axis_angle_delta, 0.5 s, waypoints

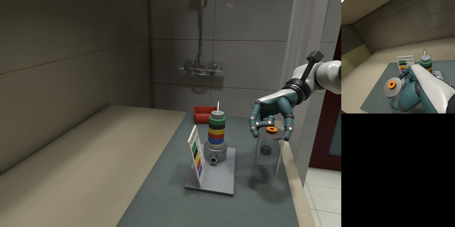R 477 -175 151, 23 78 -58, 96 -28 -1, 33, tips 14 13 124, 15 78 125, 6 44 69, -10 40 61, -21 39 55. Base. Camera 718 346 410, -2 -93 -37, -100 2 -1

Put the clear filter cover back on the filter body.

position: 2.3 -3.0 10.6; rotation: -0.01 0.01 1.00 4.2; gripper: 1.8; thumb: 0.2 1.8 -0.3; index: 0.2 -1.8 -0.3; middle: 0.0 0.0 -0.3; ring: 0.0 0.0 -0.3; little: 0.0 0.1 -0.2
base: 0.0 0.0 0.0
